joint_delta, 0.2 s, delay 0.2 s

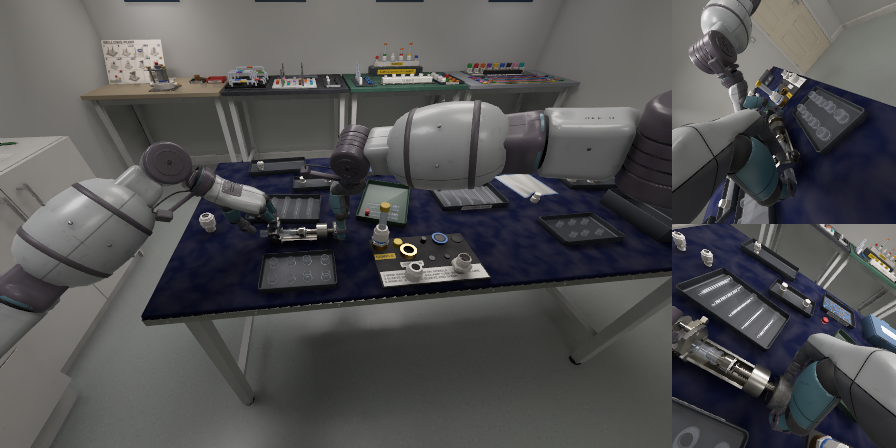R joints 130 30 -106 95 72 -68 71, 794 -28 34, -26 0 -97, 97 0 -26, 30, tips 22 22 153, 22 90 155, 9 54 89. L joints 80 45 -37 99 90 -73 -59, 769 181 60, 27 -12 -95, -1 99 -13, 17, tips 21 -32 153, 23 -84 155, 9 -55 93. Torso joints 306. Base. Head -1 40. Camera 252 -3 506, 76 -2 -64, -2 -100 0

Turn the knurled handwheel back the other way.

R482539446670079482774485t501526495i503476495m500500494 L502495485489481494499498t500501500i502505500m500500500 T499 B500500500 E499500
